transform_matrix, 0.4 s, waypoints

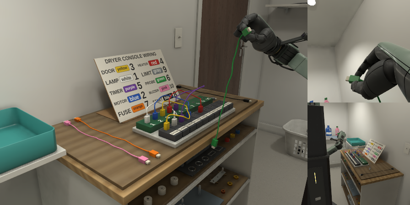R 293 -339 1226, 99 -2 -11, 7 -65 75, 2, tips 20 41 148, 21 72 150, 9 53 76, -13 51 68. Base. Camera 1070 -85 1267, -75 -58 -32, -61 79 0
matrix: 0.081 0.070 0.994 0.293 0.757 -0.654 -0.016 -0.339 0.649 0.753 -0.106 1.226; gripper: 0.002; thumb: 0.020 0.041 0.148; index: 0.021 0.072 0.150; middle: 0.009 0.053 0.076; ring: -0.013 0.051 0.068
base: 0.000 0.000 0.000

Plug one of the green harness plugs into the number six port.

matrix: 0.082 0.071 0.994 0.295 0.757 -0.653 -0.016 -0.339 0.648 0.754 -0.108 1.225; gripper: 0.000; thumb: 0.023 0.072 0.135; index: 0.027 0.040 0.136; ring: -0.013 0.050 0.068
base: -0.028 0.000 -0.008
